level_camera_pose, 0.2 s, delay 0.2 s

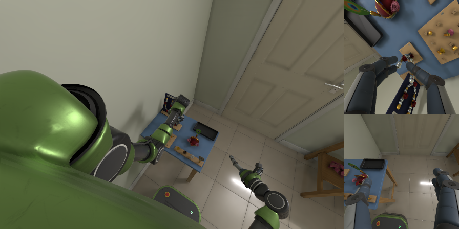R 392 749 191, 31 64 70, 91 0 -41, 126, tips 0 -75 146, 12 74 147, -12 74 147. L 43 865 540, 23 96 15, -95 25 -18, 17, tips 0 18 146, 12 -17 147, -12 -17 147. Base. Head 32 56. Camera 1024, 0 83 56, 100 0 0
R598687298531564570591500459126t500500500i500500500m500500500 L511716385523596515405525482017t500500500i500500500m500500500 B500500500 E500500

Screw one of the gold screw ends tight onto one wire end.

L506720378530585543444552436017
